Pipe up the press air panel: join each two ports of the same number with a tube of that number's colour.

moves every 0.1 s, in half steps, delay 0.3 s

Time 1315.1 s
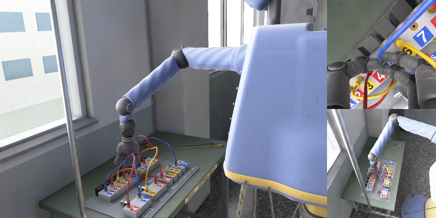C516 R446680592491599511598507517000t500491655i515508656m485502658e526542643

hold
hold
hold
hold
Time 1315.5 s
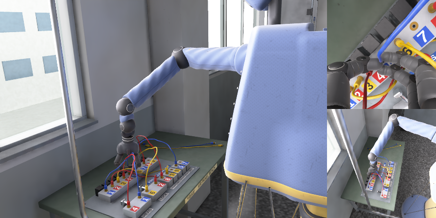C516 R446681592491599511598507517000t500491654i515508656m485502658e526542643

R503530497
hold
R503530497
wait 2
R503512497
R505494496
R503488497
R503486497
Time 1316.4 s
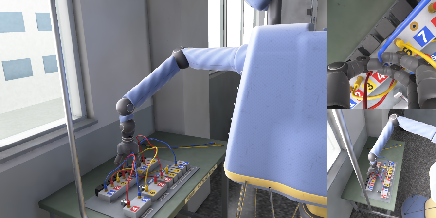C516 R446680592491599511598507517000t500491655i515508657m485502658e526542643

Rm500496497e497492499
Rt500508495i500491496
Ri500491496
hold
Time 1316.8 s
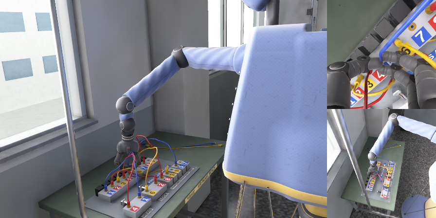C516 R446679592492599511598507517000t500491658i515508660m485503659e526540644

hold
hold
Rt500505496i500495497m500499498
Rt500496499i500504499m500509500
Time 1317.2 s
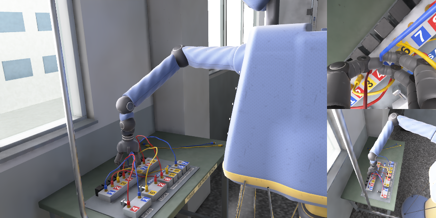C516 R446679592492599511598507517000t500491658i515508660m485503659e526539643

Rt500489500i500511500m500516501
Rt500487500i500512500m500516501
Rt500490501i500510501
R501498497t500496500i500504500
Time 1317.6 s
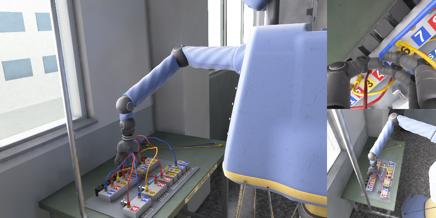C516 R446678592491599511598507517001t500487658i515512659m485510659e526539643

Rt500499500
hold
R501496497
R501492497
hold
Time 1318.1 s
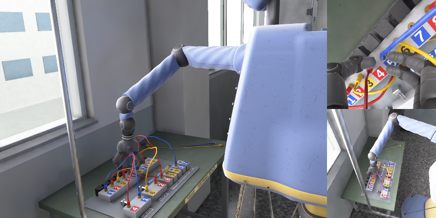C516 R446678592491599511598507517020t500478658i515520660m485520660e526539644

hold
hold
hold
hold
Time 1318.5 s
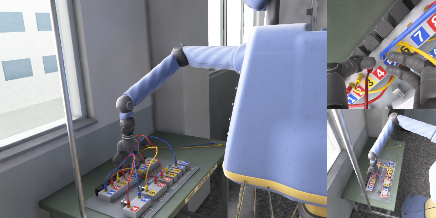C516 R446677592491599511598507517020t500478658i515520660m485520660e527539644

R501478496
R502456493
R504438492
R506428492
R501420496
R499418498e509450501
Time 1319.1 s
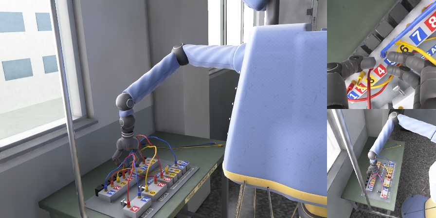C516 R446671591491599511598507517020t500478658i515520660m485520660e528534645

R497426499
R497442499
R499470498
hold
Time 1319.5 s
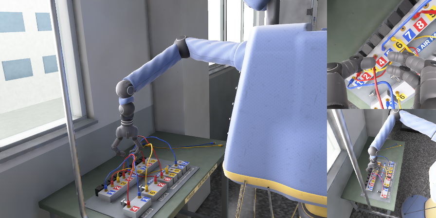C516 R446654591491599511598507517020t500478658i515520660m485520660e531523645

R501498497
hold
hold
hold
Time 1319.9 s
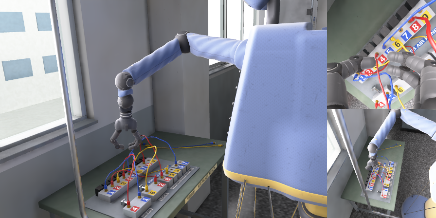C516 R446649591491599511598507517020t500478658i515520660m485520660e531521645

hold
R501496496
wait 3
R500478494
R500452487499498498500
R500424481497496499500
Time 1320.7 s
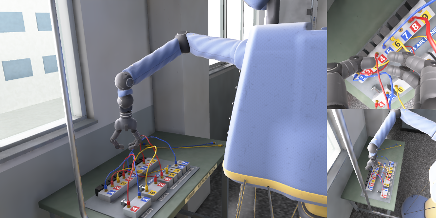C516 R446649591491599511598507517020t500478658i515520660m485520660e531521645

R505406482497496497500e516448499
R533408504494490495500e543448516
R562426531494486494500e575456538
R587460559491482492500e593454542
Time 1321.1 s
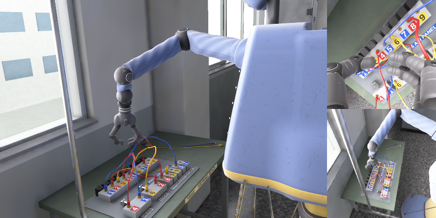C516 R446637589492599509598506519020t500478658i515520660m485520660e533512645

R598492574491482492500e605474547
R600504578493482492500e608500552
R599508576493480492500e607514548
R599508576493480492500e608516544
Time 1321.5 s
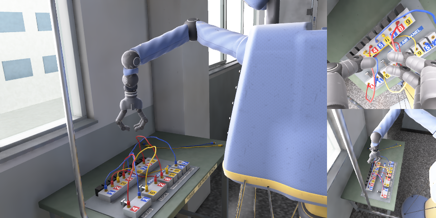C516 R461624598496600504595503530020t500478658i515520660m485520660e554502654

R601510575495482491500e606518538
R600512574495482491500e600520532
R600520574495482489500e594524525
R598524572495484489500e586526519
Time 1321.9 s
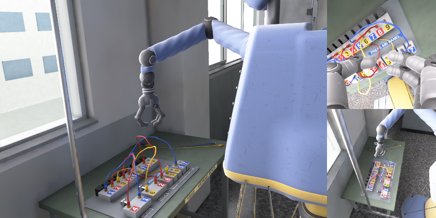C516 R483626616501600498590500544020t500478658i515520660m485520660e578505664

R597528570496484489500e581528517
R597532568496484489500e571526513
R599540568496484487500e566528511
R597542564496484487500e559530507
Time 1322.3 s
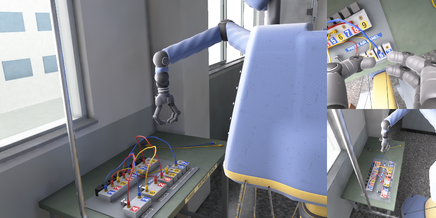C516 R506632633508599494583496555020t500478658i515520660m485520660e599510669

R597544564498484486500e554530506
R596542567498486488500e550528505
R596542567498486488500e545526503
R595544565498484486500e536524501
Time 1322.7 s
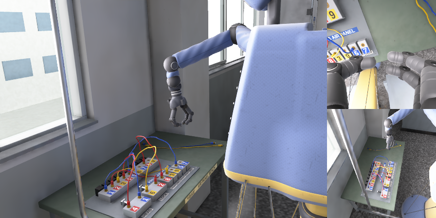C516 R528641649518598492575491566020t500478658i515520660m485520660e614517671

R595544565498484486500e528526502
R594546565499484484500e520522502
R591548564499484484500e505520503
R587548563498486482500e494522502
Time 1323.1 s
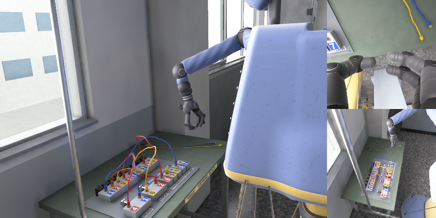C516 R550651664529595491566487574020t500478658i515520660m485520660e625522671

R583550564498486482500e484526503
R580552563498486482500
R580554561498486480500
R563566547499488484500
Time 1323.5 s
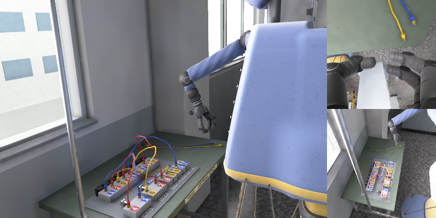C516 R570663679541591492555482582020t500478658i515520660m485520660e626528671

R539574530501490489500
R519564515
R503544503e465522502
R501522497
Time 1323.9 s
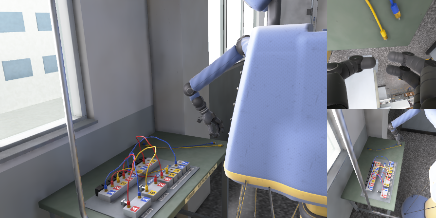C516 R586677691553584493545479587020t500478658i515520660m485520660e618534672

R499506496
R501500496503500501500
hold
hold
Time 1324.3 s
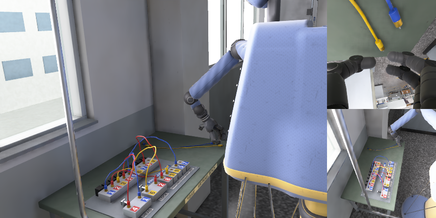C516 R588686693555584495543477587020t500478658i515520660m485520660e614537673

R498508501
R496522501500502500500
R498526501
R500522500502502499500
